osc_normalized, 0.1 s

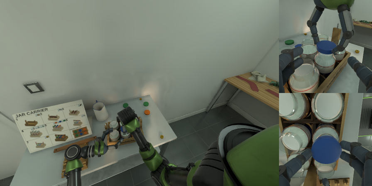R 509 -60 152, 0 7 -100, -100 0 0, 51, tips 0 -33 145, 12 35 146, -12 34 147. L 471 7 157, 49 -85 -21, -87 -50 0, 85, tips 0 52 146, 12 -51 147, -12 -51 147. Base. Head -20 41. Camera 113 -28 808, 71 -26 -66, -34 -94 0

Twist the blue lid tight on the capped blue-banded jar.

[0.002, -0.002, -0.027, 0.000, 0.000, 0.000, 0.43, 0.000, 0.000, 0.000, 0.000, 0.000, 0.000, 0.000, 0.000, 0.000, 0.000, 0.000, 0.000, 0.000, 0.000, 0.000, -0.36, 0.000, 0.000, 0.000, 0.000, 0.000, 0.000, 0.000, 0.000, 0.000, 0.000, 0.000, 0.000, 0.000, 0.000]
